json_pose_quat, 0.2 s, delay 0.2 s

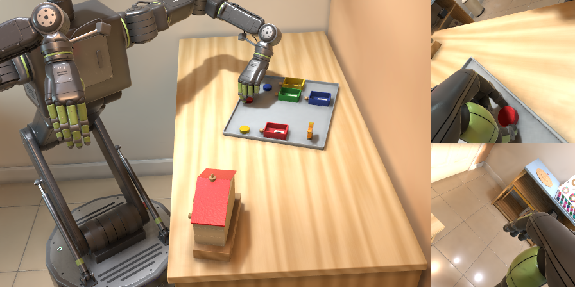R 472 -160 360, 0 0 -100, 94 -34 0, 96, tips 15 -12 123, 21 106 124, 4 106 125, -13 107 122, -28 104 102. L 199 512 21, 0 0 -100, -26 96 0, 14, tips 15 -26 125, 15 -68 126, 6 -43 74, -10 -40 66, -21 -39 60. Base. Camera 1395 -447 1000, -66 45 -61, 59 81 -4
{"right": {"position": [0.472, -0.160, 0.360], "rotation": [0.001, -0.818, -0.575, 0.002], "gripper": 0.096, "thumb": [0.015, -0.012, 0.123], "index": [0.021, 0.106, 0.124], "middle": [0.004, 0.106, 0.125], "ring": [-0.013, 0.107, 0.122], "little": [-0.028, 0.104, 0.102]}, "left": {"position": [0.199, 0.512, 0.021], "rotation": [0.002, 0.133, -0.991, 0.000], "gripper": 0.014, "thumb": [0.015, -0.026, 0.125], "index": [0.015, -0.068, 0.126], "middle": [0.006, -0.043, 0.074], "ring": [-0.010, -0.040, 0.066], "little": [-0.021, -0.039, 0.060]}, "base": [0.000, 0.000, 0.000]}

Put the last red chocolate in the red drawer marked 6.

{"right": {"rotation": [0.002, -0.818, -0.575, 0.002]}, "left": {"position": [0.211, 0.510, 0.053], "rotation": [0.002, 0.173, -0.985, 0.000], "gripper": 0.000, "thumb": [0.016, -0.040, 0.120], "index": [0.017, -0.053, 0.121], "middle": [0.006, -0.043, 0.070], "ring": [-0.010, -0.040, 0.061], "little": [-0.020, -0.039, 0.055]}}
